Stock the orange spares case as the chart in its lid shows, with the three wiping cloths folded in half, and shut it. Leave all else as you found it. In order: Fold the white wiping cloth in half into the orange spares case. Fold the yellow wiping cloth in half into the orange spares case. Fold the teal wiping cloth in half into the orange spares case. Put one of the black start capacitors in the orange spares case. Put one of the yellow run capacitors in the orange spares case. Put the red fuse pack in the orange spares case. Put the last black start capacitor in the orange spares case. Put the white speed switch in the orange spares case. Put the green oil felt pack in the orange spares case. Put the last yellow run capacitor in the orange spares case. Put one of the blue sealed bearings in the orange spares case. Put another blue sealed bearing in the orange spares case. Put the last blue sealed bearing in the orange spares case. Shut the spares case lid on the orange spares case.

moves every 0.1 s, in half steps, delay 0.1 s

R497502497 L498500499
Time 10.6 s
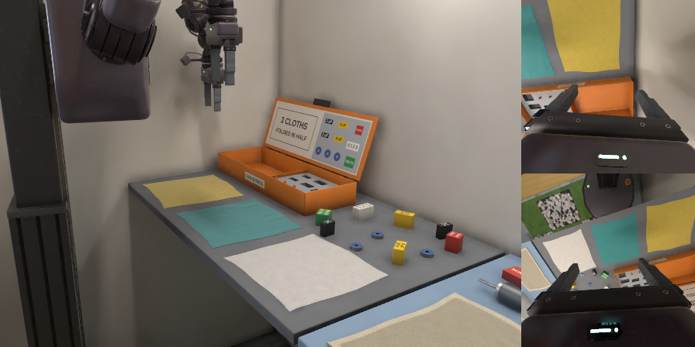C517 R478527523500600500465500594110e475434447 L460558631500600500465500594110e443439574

B501496500
B503486500
B505473500
B507461500
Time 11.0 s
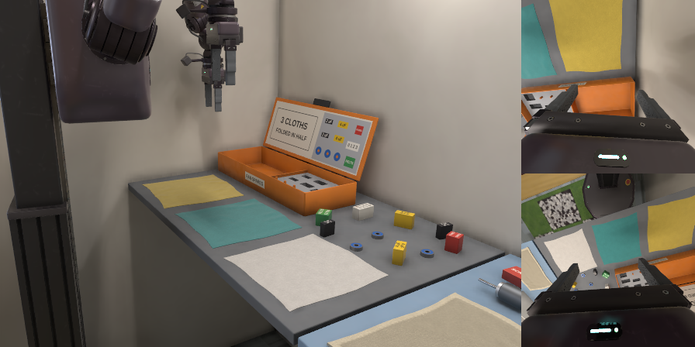C517 R480527521500600499465501594110e476434444 L462558629500600499465501594110e444439572

L505498486 B509451500
R504502490 B511445500
B511444500
B510446500
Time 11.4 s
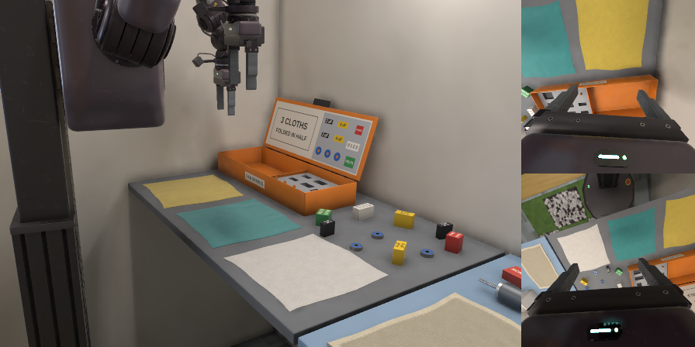C517 R493527499500600500465500594110e487434426 L475558607500600500465500594110e455439553

B509451501
B508460501
B506471500
B503483499
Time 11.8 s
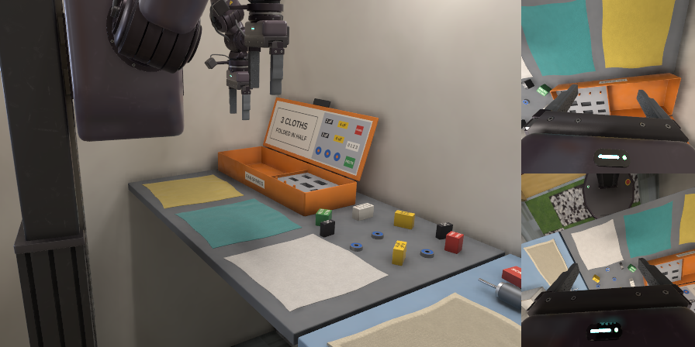C517 R504527482500600500465500594110e499434408 L485558590500600500465500594110e467439535

hold
hold
hold
hold
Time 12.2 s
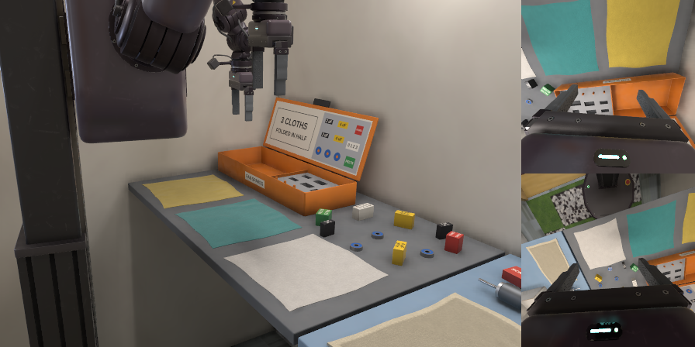C517 R504527480500600500465500594110e501434404 L486558588500600500465500594110e469439532

hold
hold
hold
hold
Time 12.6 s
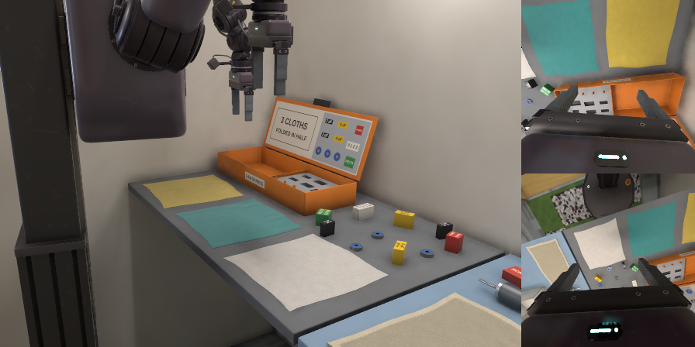C517 R505527480500600500465500594110e501434404 L487558588500600500465500594110e469439531

hold
hold
R498500499 L498500499
R498492496e494488498 L500490497e494486495
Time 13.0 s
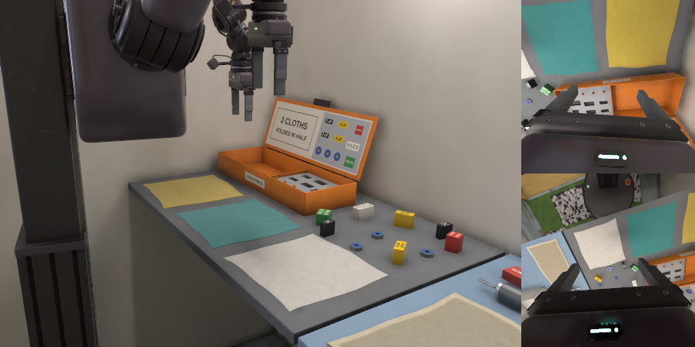C517 R504527480500600500465500594110e501434404 L486558588500600500465500594110e469439531

R498478496e495474496 L500476497e495472493
R498466496e494462498 L498464496e495460493
R497456497e493456496 L497456497e492454493
R498454499e493456496 L498454499e491452492
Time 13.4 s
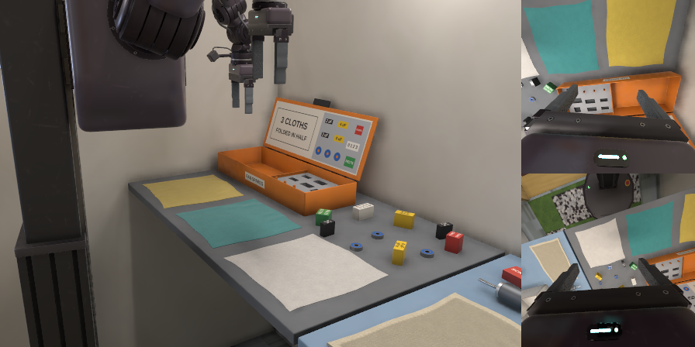C517 R505520480500600500465500594110e500429404 L487551588500600500465500594110e469434531

R498460499e494458498 L498458499e494456495
R500460497e493458496 L500460497e495456493
R500462497e494458498 L500460497e494456495
R497464497e494458498 L500462497e495456496
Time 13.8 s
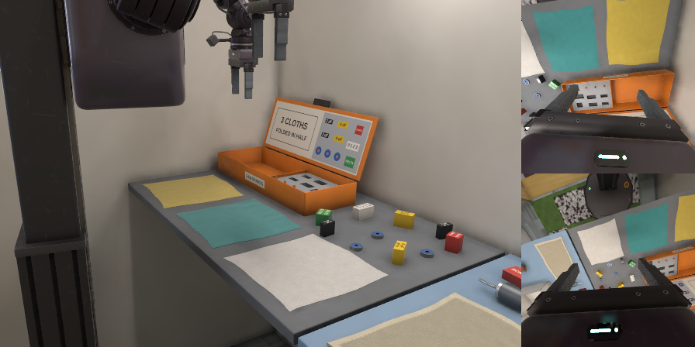C517 R505510480500600500465500594110e500420403 L487541588500600500465500594110e468425530

R497464497e496458499 L497464497e495456496
R498464499e496458499 L497466497e497458497
R498466499e496458499 L498464499e497458497
R497464497e496458499 L498462499e495456496
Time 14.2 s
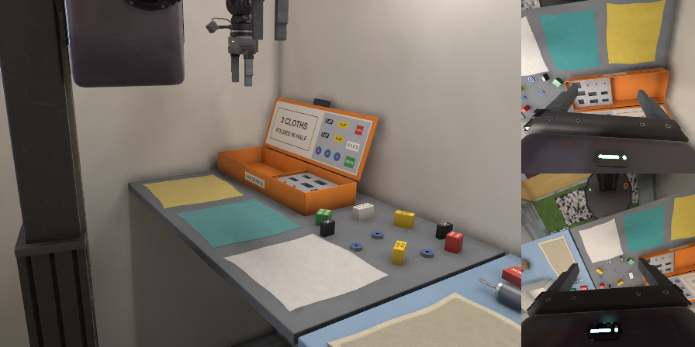C517 R505501480500600500465500594110e500411403 L486533588500600500465500594110e468416530

R498462496e494458498 L498462499e495456496
R498468496e496458499 L498468496e497458497
R497480497e500464503 L498478496e502466501
R498494499
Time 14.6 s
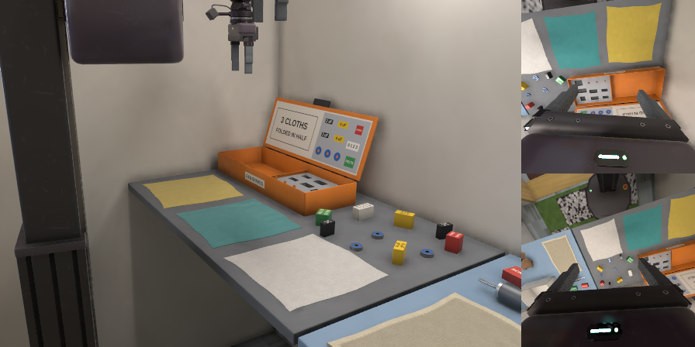C517 R504493480500600500465500594110e500402403 L486525588500600500465500594110e469407531

hold
hold
hold
hold
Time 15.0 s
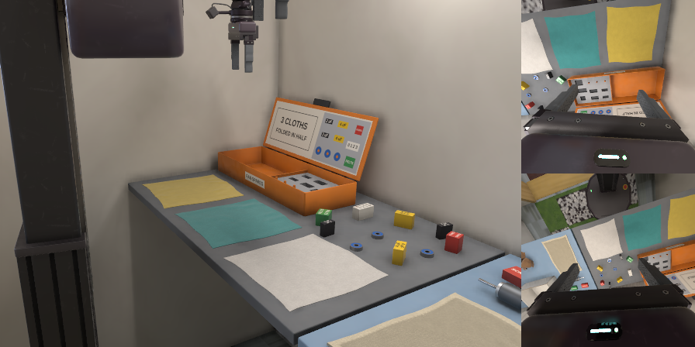C517 R505493480500600500465500594110e501400404 L487524588500600500465500594110e469405531

hold
hold
R497504500
R497506503503500500500
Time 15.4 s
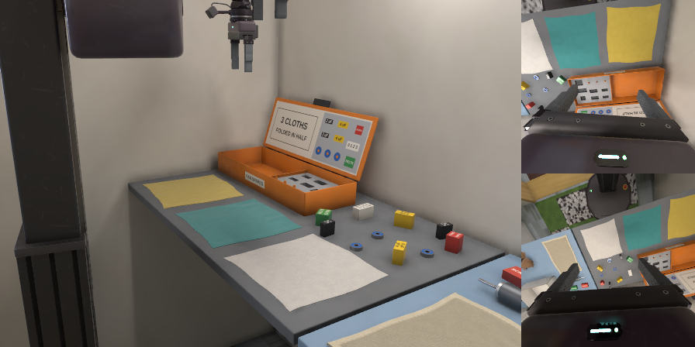C517 R504493480500600500465500594110e501400404 L486524588500600500465500594110e469405531

R496510507
R494512510503500500500e514506505
R492512512504500501500e522510506
R491514516506500502500e522510506
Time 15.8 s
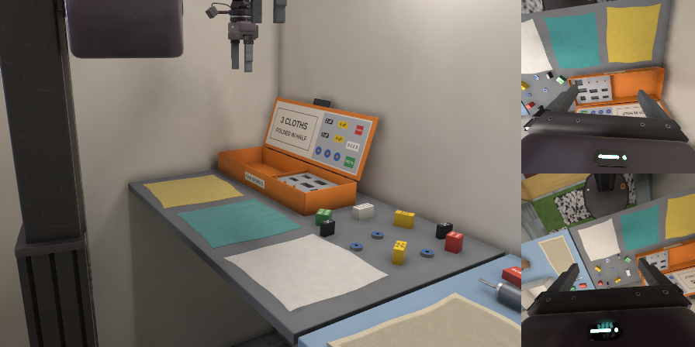C517 R504495483499600502465498594110e503401405 L486524588500600500465500594110e469405531

R490518518507500501500e522512508
R487520521507500501500e525516511
R486520525509500502500e528520511
R483520528511502502500e532524512
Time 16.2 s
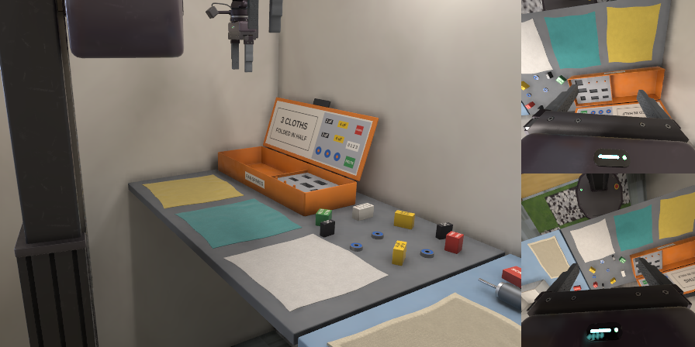C517 R502498488498600507465493593110e509405408 L487524588500600500465500594110e469405531

R481520531513502503500e534526513
R480520533513502503500e535530515
R477518536514502505500e538534514
R474518539516504506500e539540513
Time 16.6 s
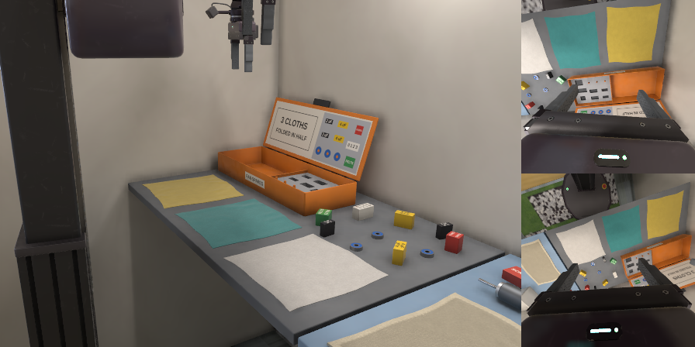C517 R498503495496599517467483593110e518411412 L486524588500600500465500594110e469405531

R473516540518506507500e541544514
R472512542519508509500e541550514
R470508543521508510500e539554513
R470504543521510513500e538560512
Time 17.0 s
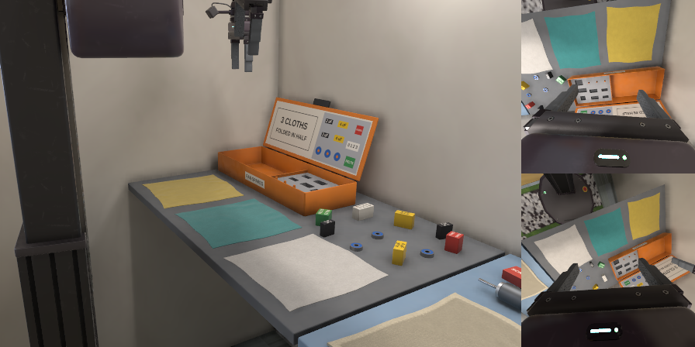C517 R492505505491595530473469591110e527422417 L486524588500600500465500594110e469405531

R472500544522512514500e535564512
R473496546522516514500e534570513
R478492547524518515500e530574511
R482486545524520518500e526580510
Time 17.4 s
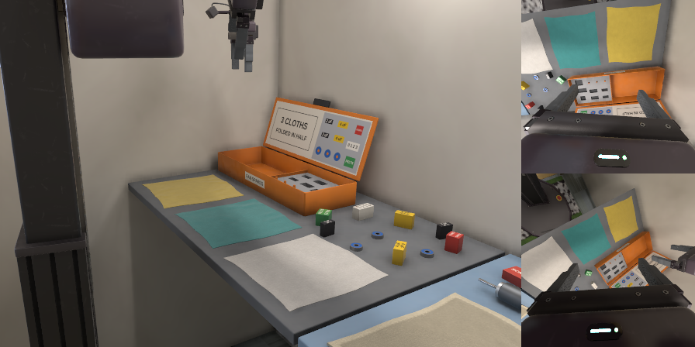C517 R486504518484586549489449585110e537442422 L486524588500600500465500594110e469405531

R489484543524522518500e523584507
R496482541524526521500e516586506
R502478537523528523500e510586504
R512478535523530523500e504590501
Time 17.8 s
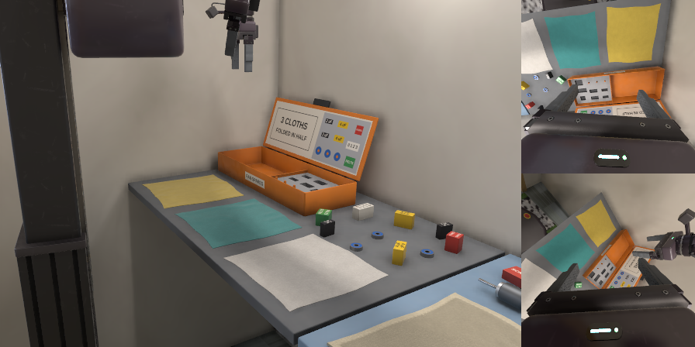C517 R485500526483575564511436576110e540457424 L486524588500600500465500594110e469405531

R523480531521534524500e497590500
R533482526520538526500e490592502
R542486518519540524500e486592498
R552494511517542526500e477592496
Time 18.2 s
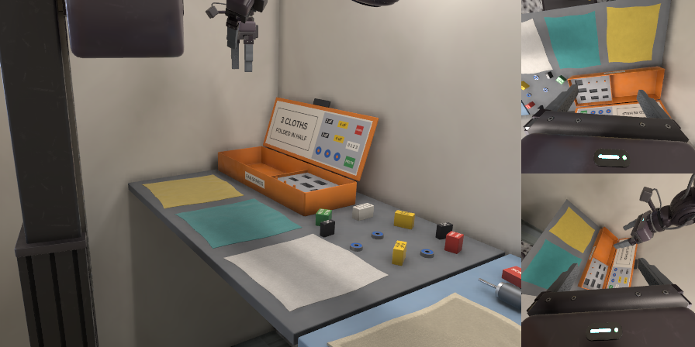C517 R491496533490561579542431559110e540479424 L486524588500600500465500594110e469405531

R561500506513544527500e473586495
R569512497510544528500e464584493
R574522488509546526500e458582490
R579534476507550525500e454578489
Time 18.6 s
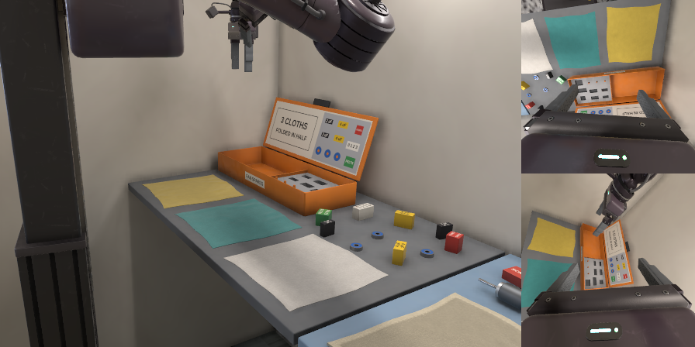C517 R506496534506552585572439533110e533500421 L486524588500600500465500594110e469405531

R581544468505550525500e450572488
R579556458500550524500e447566488
R576568447497550524500e442560487
R571578437495550524500e440556487
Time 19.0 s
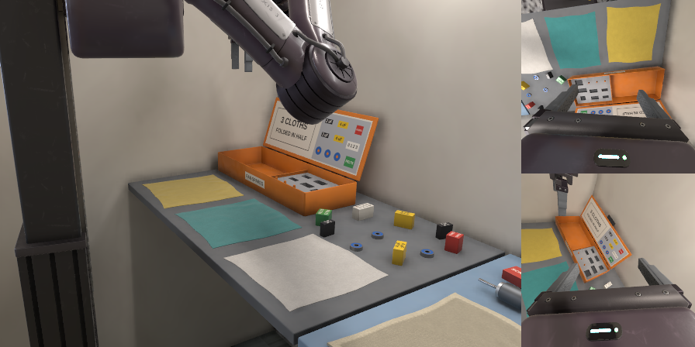C517 R524507526528554579589455500110e520518417 L486524588500600500465500594110e469405531

R566584428492550522500e438548486
R558590418490550521500e435544486
R546596410487548518500e434540487
R538600405486546519500e433534492
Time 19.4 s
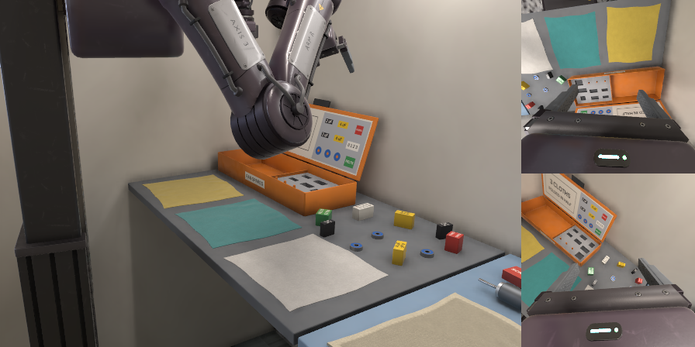C517 R538525510544565562590470468110e505531410 L486524588500600500465500594110e469405531

R535596408492554525500e428530498
R536588425508572536500e424530511
R537576445520586544500e427526526
R532568454524588545500e427522537
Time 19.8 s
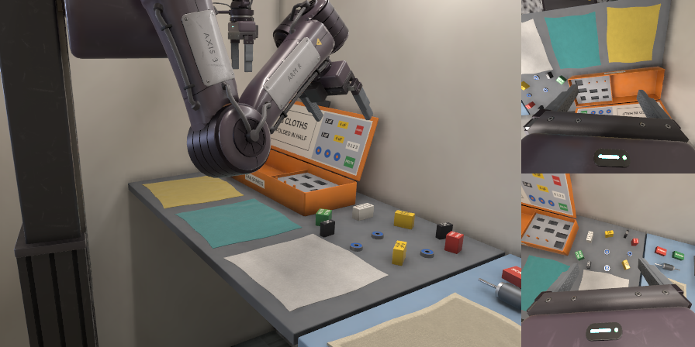C517 R546543491550577538569490429110e490537405 L486524588500600500465500594110e469405531

R520566453523584541500e433518537
R511568448518580540500e439514534
R503568444515578537500e444510534
R493568444512574535500e451506529
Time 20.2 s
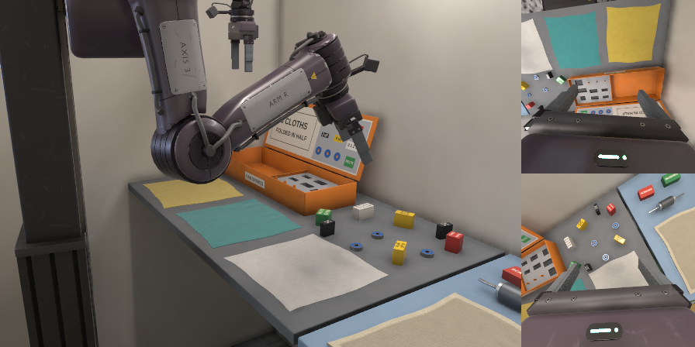C517 R550558480542588521510518402110e476540408 L487524588500600500465500594110e469405531

R486566443508570533500e455504527
R481562446506566532500
R474558451503560530500
R470552455500552527500
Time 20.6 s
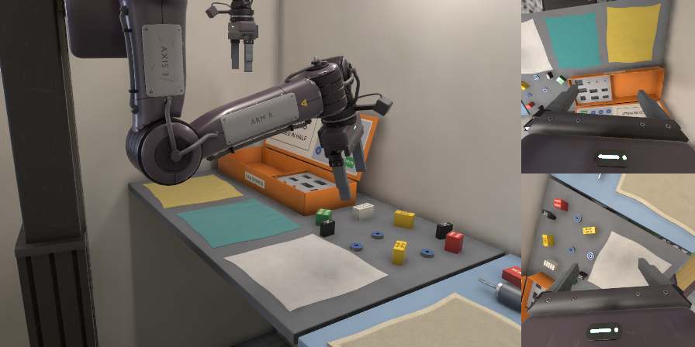C517 R546574466523597507449518416110e464541413 L486524588500600500465500594110e469405531

R467548458499546523500
R469542462499540520500
R472536468498534517500e482498511
R474528475498528514500e486498509
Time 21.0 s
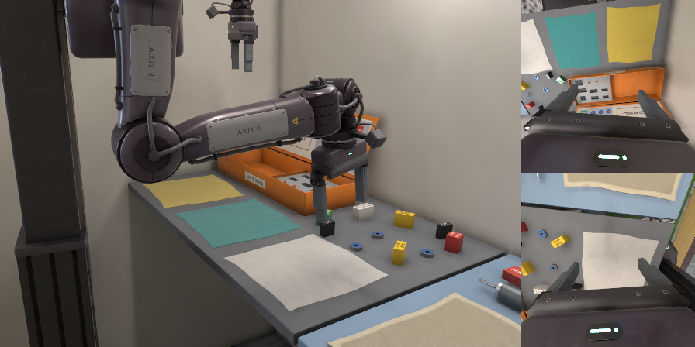C517 R540582459509600502425508434110e459541414 L486524588500600500465500594110e469405531

R477522480498524511500e491500511
R483518486499516510500e494500510
R489512491499510507500e498500509
Re502500507
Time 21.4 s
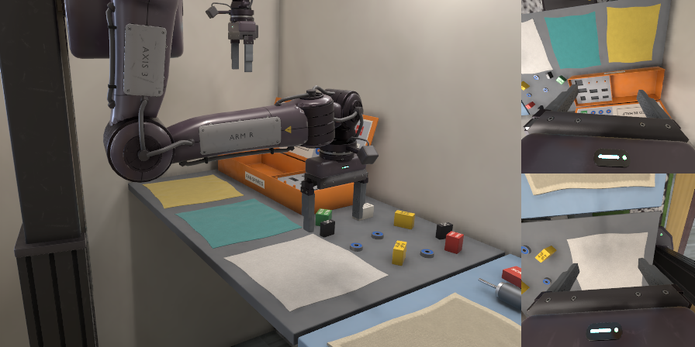C517 R536586455500600500415500448110e456541415 L486524588500600500465500594110e469405531

R498502499
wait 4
R497502497
hold
hold
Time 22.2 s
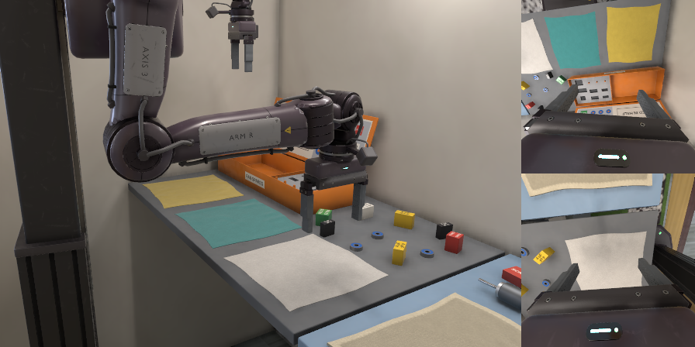C517 R536587455500600500415500448110e456541415 L487524588500600500465500594110e469405531

R500502497
L498502499
L499506502501500498500
L499510507504500498500
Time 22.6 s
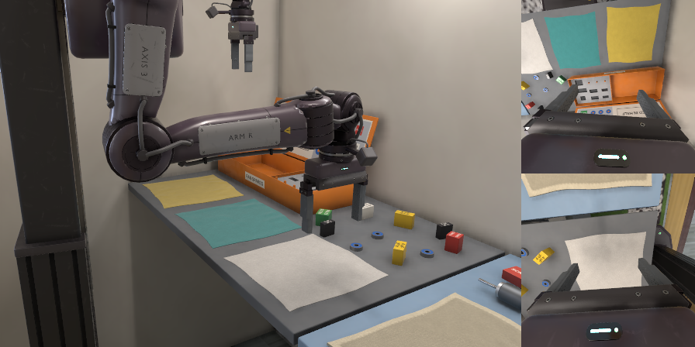C517 R536587455500600500415500448110e456541415 L487524588500600500465500594110e469405531

L498514514504502498500e511508499
L499520520505502497500e520514501
L498526527510502495500e521518503
L498528533512504495500e526522504
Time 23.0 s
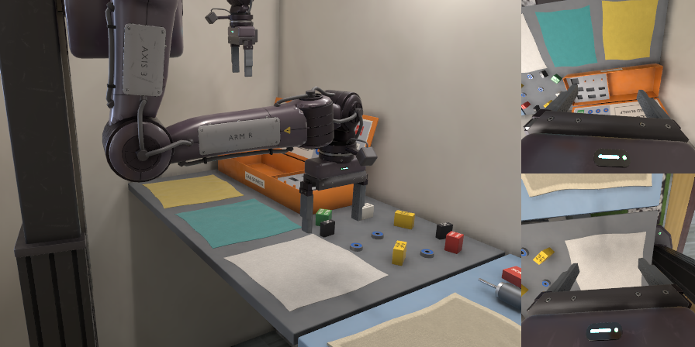C517 R536587455500600500415500448110e456541415 L486528592502600504466497594110e472408533

R498502499 L497532537512504495500e530528505
L494534543515506495500e534536506
L492538546517508493500e537542506
L492536549519508493500e539548507
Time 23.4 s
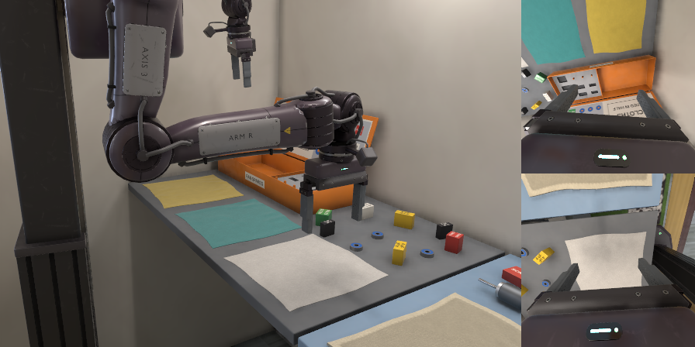C517 R536587455500600500415500448110e456541415 L486535602506599514470488595110e480416535

L489536552519510493500e539554510
L491536553522514493500e539560507
L489536552522514493500e539568504
L489532552524516494500e537576503
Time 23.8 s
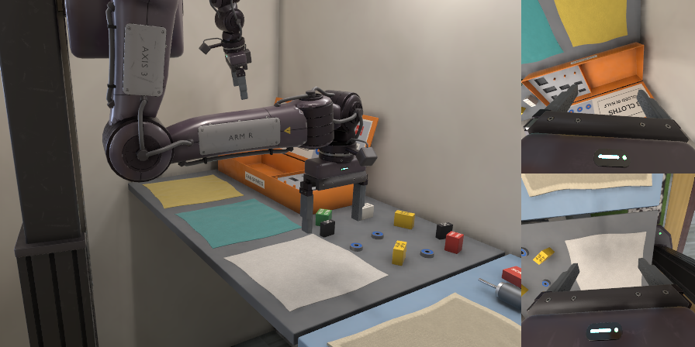C517 R536587455500600500415500448110e456541415 L484543614513595528477475594110e489429538

L492528549524520494500e533578502
L493526544524522494500e527580500
L496526539524524491500e523590498
L498524533522526493500e517592496
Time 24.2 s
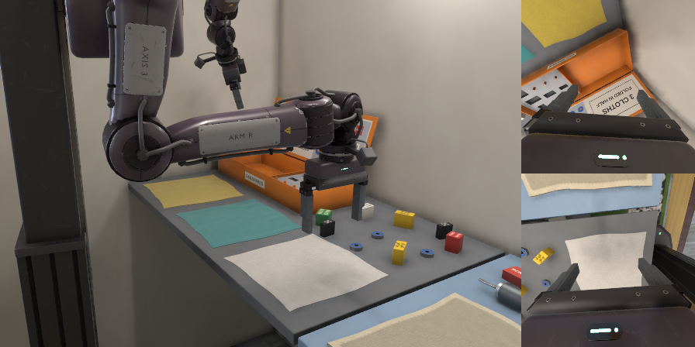C517 R536587455500600500415500448110e456541415 L483550625523588541490460591110e497448540

L502522525522528493500e509592492
L505520515519530493500e502592491
L508520507517532493500e497592492
L511522499515532492500e489590491
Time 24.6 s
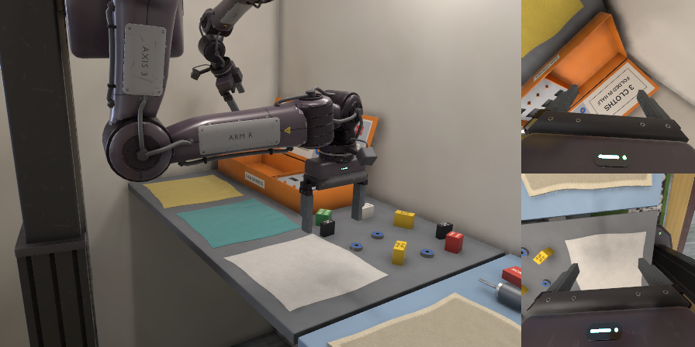C517 R536587455500600500415500448110e456541415 L484554630537580547508447584110e499470539

L514520493514532491500e484590488
L515514492514532491500e476586487
L518510492512532489500e471584491
L521506492511532491500e465580491
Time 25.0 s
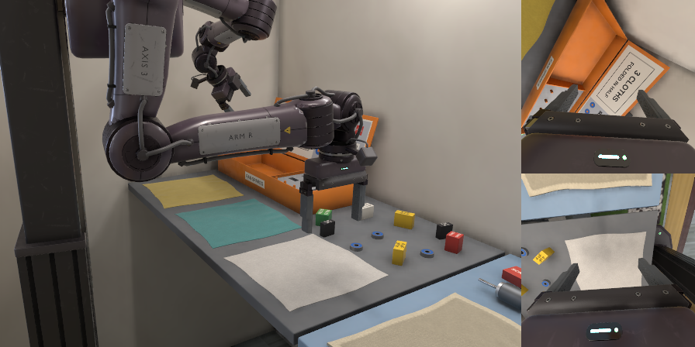C517 R536587455500600500415500448110e456541415 L488558629556571542526437573110e494496537

L525506487508532491500e463576491
L526510480505532491500e460570491
L524514473502532491500
L522516466499530492500
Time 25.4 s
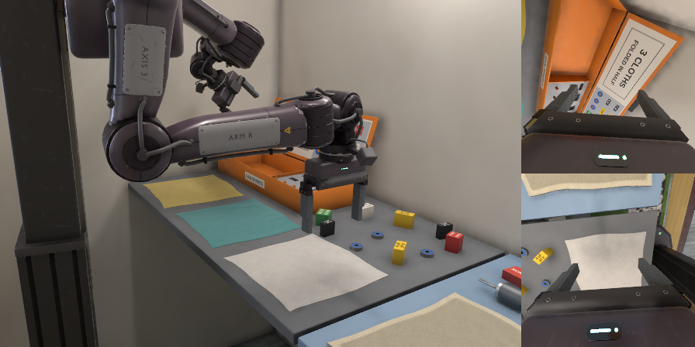C517 R536587455500600500415500448110e456541415 L492559626568566531537432564110e488508535

L517518462498526493500
L514518459497524495500
L511518460494520495500
L507518464494518495500e463534494
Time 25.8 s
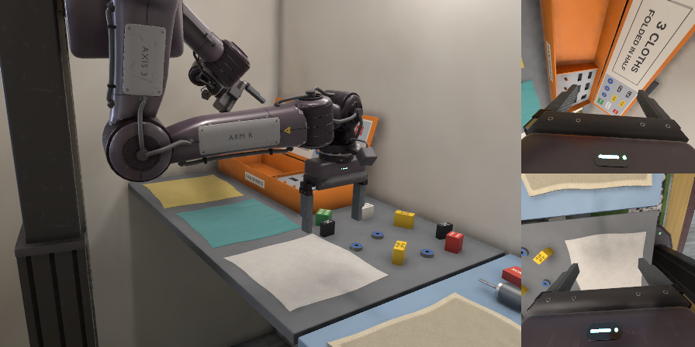C517 R536587455500600500415500448110e456541415 L496563618576564515546432557110e479519533

L505516470495516496500e466530497
L503514476494512498500e473524495
L501510480496508499500e480518496
L501506487498504499500e487510497
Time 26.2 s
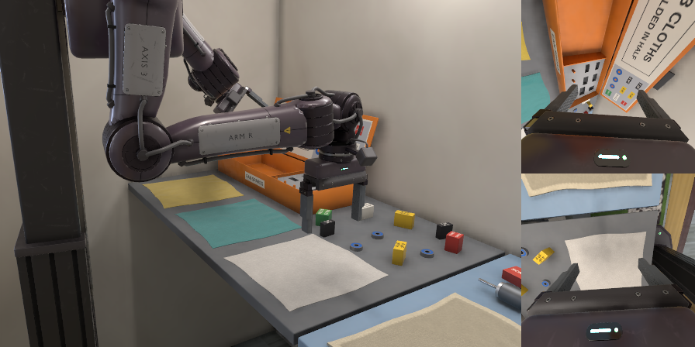C517 R536587455500600500415500448110e456541415 L498566612578562504550433555110e473524532

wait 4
L498502499
hold
L498502496
hold
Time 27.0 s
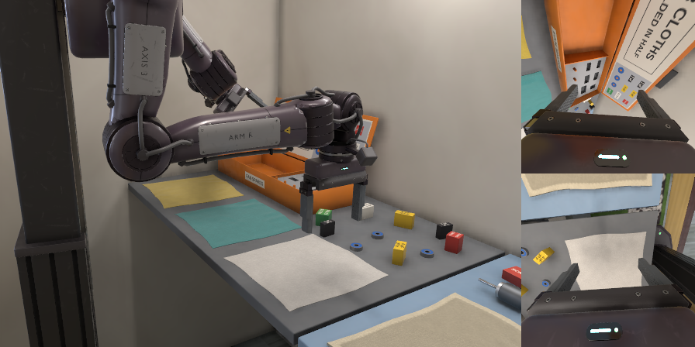C517 R536587455500600500415500448110e456541415 L498566611578562503551433555110e472525531

hold
L500502500
hold
L500500500503502500500
L504496501506506502500
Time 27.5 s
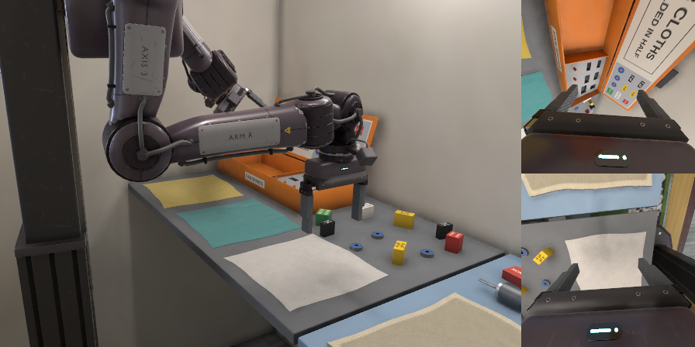C517 R536587455500600500415500448110e456541415 L498567610578562503551433555110e472525531

L509490502510512504500
L511488502513516506500
L517484502518518507500
L523480498522522508500
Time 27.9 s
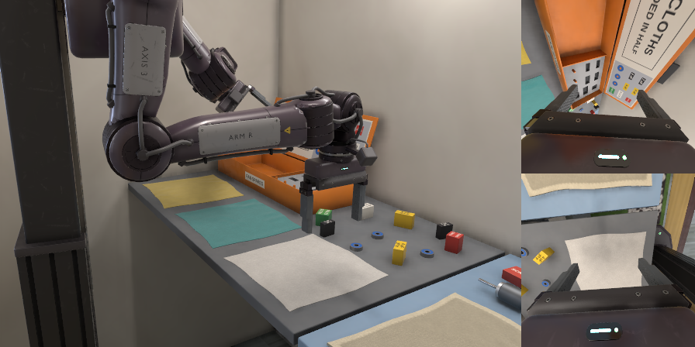C517 R536587455500600500415500448110e456541415 L500564611577564501557431545110e471526531

L527478497523526510500e482514503
L532478494526530512500e476514506
L536478489528536514500
L541476483531540514500
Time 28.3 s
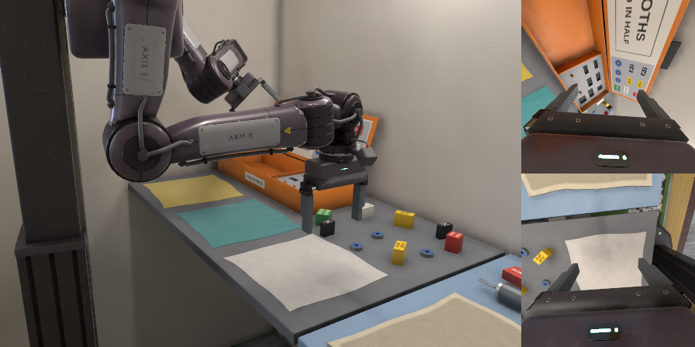C517 R536587455500600500415500448110e456541415 L506559611571570498569431520110e468528531

L545478476534542513500
L552482465532546515500
L555484455532550515500e475514507
L554490444534552516500e472516508
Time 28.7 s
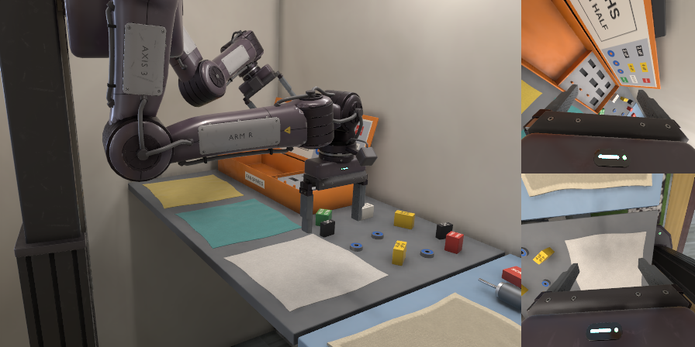C517 R536587455500600500415500448110e456541415 L518554605559580494577441473110e463531530

L554496435534554516500e472514505
L553502424532558515500e475512505
L549510410532562515500e475510505
L544518401531562516500
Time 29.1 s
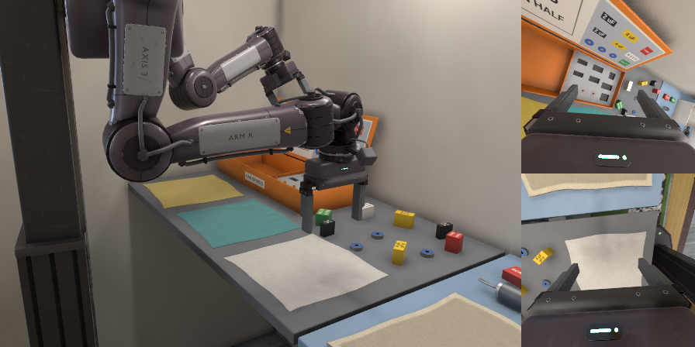C517 R536587455500600500415500448110e456541415 L529553592547588493564460435110e459534530

L538526393528562517500
L528532383525564514500
L517536380522564514500
L507542376519564514500
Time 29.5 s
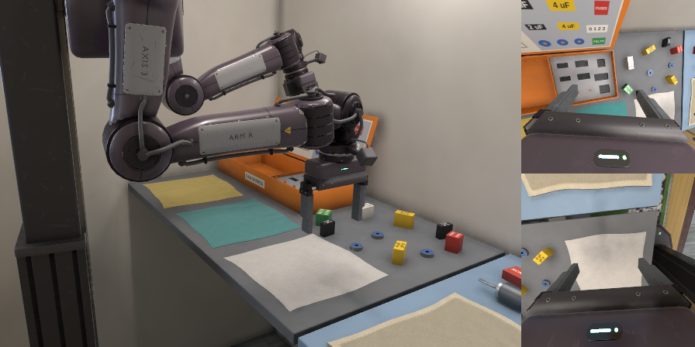C517 R536587455500600500415500448110e456541415 L537558568532594494528485405110e452537528

L496546374518564513500
L486548373515562513500
L476548375514558512500e481506507
L468546382512556511500
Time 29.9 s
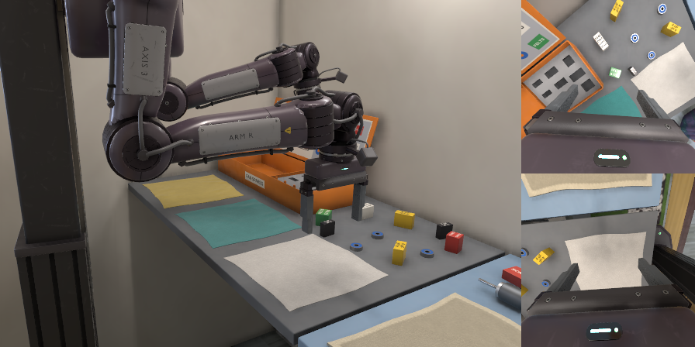C517 R536587455500600500415500448110e456541415 L537568540519598496480500402110e445539526

L460544388509554511500
L455542397506550511500
L453540405505544510500
L452534415503540508500
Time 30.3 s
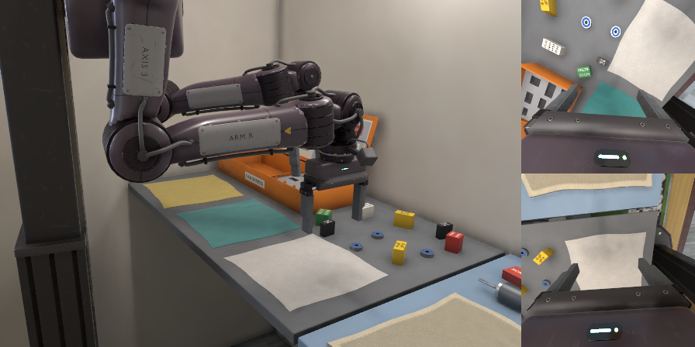C517 R536587455500600500415500448110e456541415 L529578515509600499441504419110e439540526

L453528427502536507500
L456526438502530507500
L463520449500524506500
L469516462499520504500
